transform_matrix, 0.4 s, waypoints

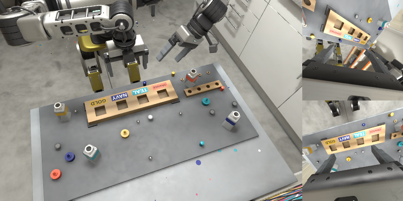R 402 29 216, 0 0 -100, 0 100 0, 110. L 401 184 221, 1 -61 -79, 30 -75 59, 110. Base. Camera 869 -47 763, -50 18 -85, 31 95 2
right matrix: -1.000 0.001 -0.001 0.402 0.001 1.000 0.000 0.029 0.001 0.000 -1.000 0.216; gripper: 0.110
left matrix: 0.953 0.304 0.009 0.401 0.245 -0.751 -0.614 0.184 -0.180 0.587 -0.790 0.221; gripper: 0.110
base: 0.000 0.000 0.000

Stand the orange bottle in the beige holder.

left matrix: 0.925 0.379 0.002 0.400 0.372 -0.908 -0.192 0.263 -0.071 0.179 -0.981 0.198
